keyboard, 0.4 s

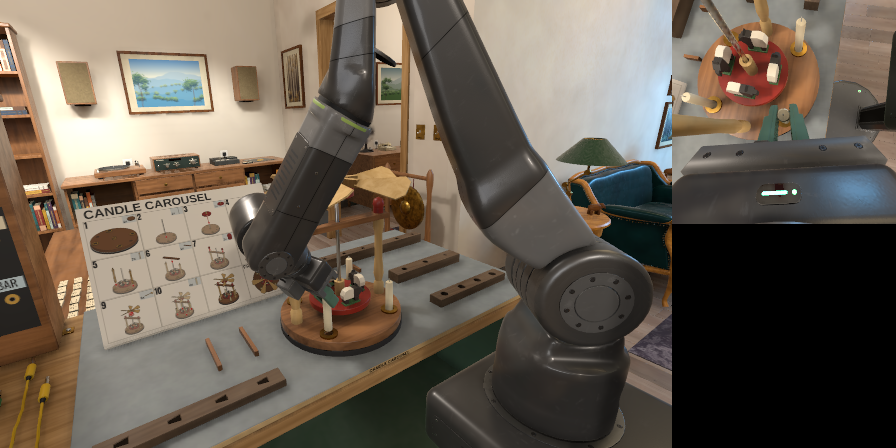R -30 336 595, 40 81 44, 74 0 -68, 15. Base. Camera 1319, -1 31 95, 100 4 0

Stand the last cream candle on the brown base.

> d2 f1 w2 x15
